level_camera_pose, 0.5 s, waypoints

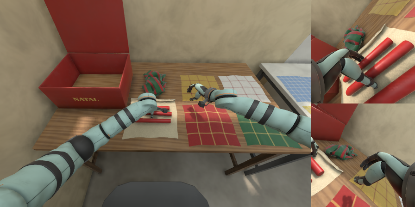R 183 490 452, -35 90 27, -16 -34 93, 31, tips 13 17 104, 17 62 105, 4 62 105. L -21 582 423, 0 100 0, 0 0 -100, 77, tips 13 5 105, 18 -84 105, 4 -84 105. Base. Head 0 46. Camera 1397, 0 78 63, 100 0 0
R546623363465590527484466593031t500500500i500500500m500500500 L495645356500600500500500400077t500500500i500500500m500500500 B500500500 E500500

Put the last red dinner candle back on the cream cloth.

R546623363465590527484466593032 L495646354500600500500500400047t500484499i500515500m500514500
